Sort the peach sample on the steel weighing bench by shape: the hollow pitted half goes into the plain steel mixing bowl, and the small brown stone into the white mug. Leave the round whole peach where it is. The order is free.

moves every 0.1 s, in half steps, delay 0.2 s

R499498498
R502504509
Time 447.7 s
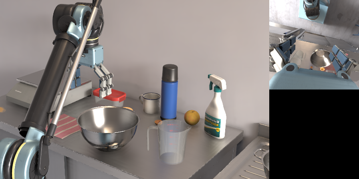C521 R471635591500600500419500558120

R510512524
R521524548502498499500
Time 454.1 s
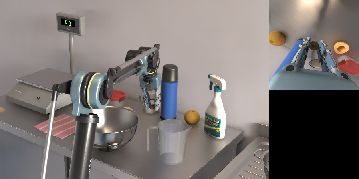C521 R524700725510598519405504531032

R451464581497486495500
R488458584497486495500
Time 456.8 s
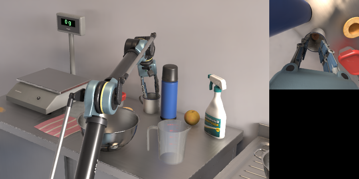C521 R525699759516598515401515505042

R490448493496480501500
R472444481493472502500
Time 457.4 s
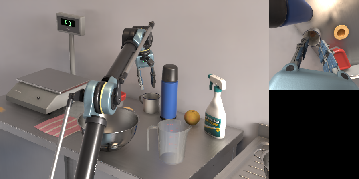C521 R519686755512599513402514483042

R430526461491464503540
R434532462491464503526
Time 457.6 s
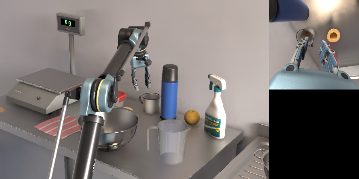C521 R512688751509599511405512470051

R440536463491462503500
R450540471490462505500
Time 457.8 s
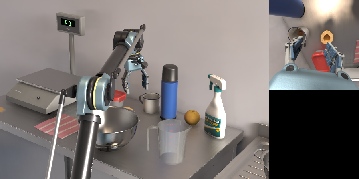C521 R505691747507599509410510458087

R464542479490464505500
R479540486491466503500
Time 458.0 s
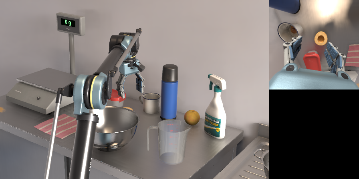C521 R499695744505600507417508445088

R488534490491468503500
R495524496493476502500
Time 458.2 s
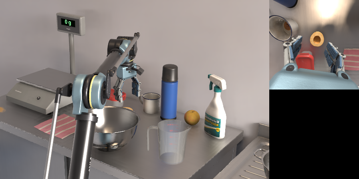C521 R496700742502600504424504435088

R498516499
R498506499498496499500
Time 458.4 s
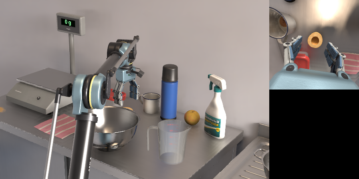C521 R496703741501600501431502427088

hold
hold
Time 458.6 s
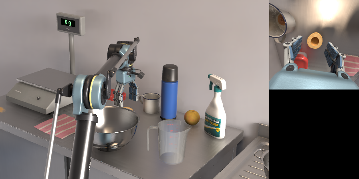C521 R496704741501600501434501425088

hold
R499514498501500502500
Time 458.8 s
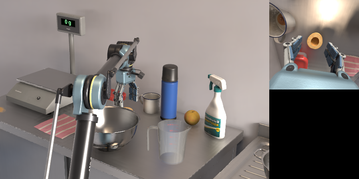C521 R496705742501600500434501425088

R497532495
R497548495
R497552495500500500489
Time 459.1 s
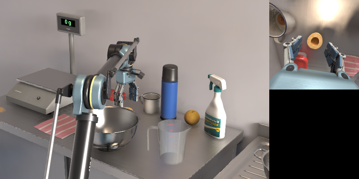C521 R495706742501600500434501425088

R499544496
R499530496
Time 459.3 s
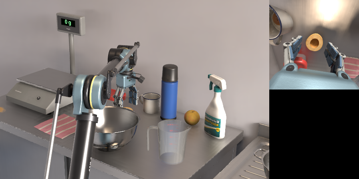C521 R495711741500600501434500425088

R497512497
hold
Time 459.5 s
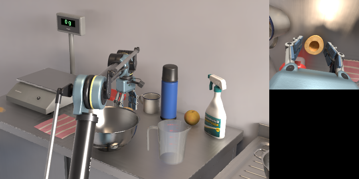C521 R495716741500600501434500425077

hold
R500496500500500500482
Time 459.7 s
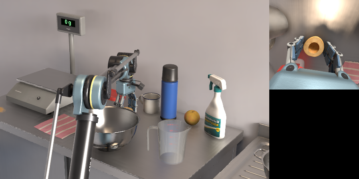C521 R495718741500600501434500425077

hold
hold
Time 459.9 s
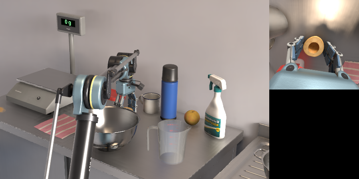C521 R495718741500600500434500425077

R499498498
hold
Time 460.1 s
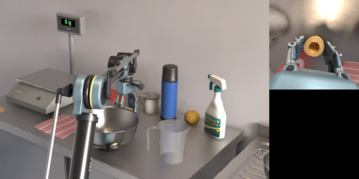C521 R495718741500600500434500425066

hold
hold
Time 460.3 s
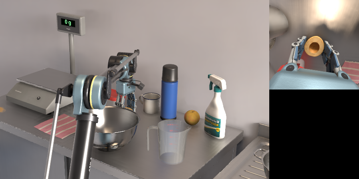C521 R495718741500600500434500425061

hold
R499482498
R499462498
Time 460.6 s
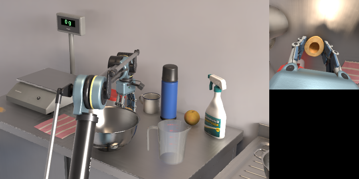C521 R495718741500600501434500425061

R499434489
R499414477
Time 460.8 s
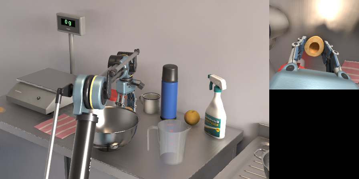C521 R495716741500600500434500425061

R499404456
R499406439
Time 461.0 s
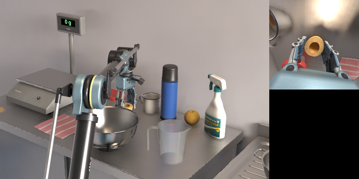C521 R495709740500600500434500425061

R501414427
R502422417
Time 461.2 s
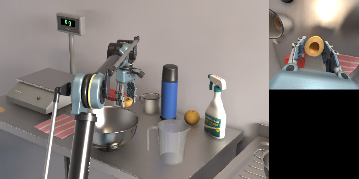C521 R495702737500600500434500425061

R500432410
R495438405
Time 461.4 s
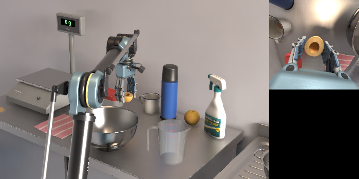C521 R496691728500600501434500425061

R488450399
R483462395
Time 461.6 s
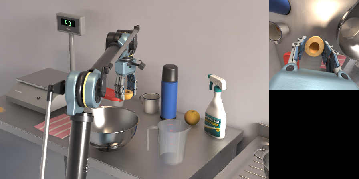C521 R496685718500600501434501425061

R477478393
R471492393
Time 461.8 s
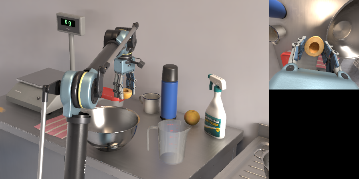C521 R494681708500600501434501425061

R462508395498500501500
R459522400
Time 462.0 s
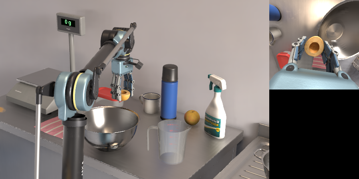C521 R492679698500600501434501425061

R457538406
R459550413
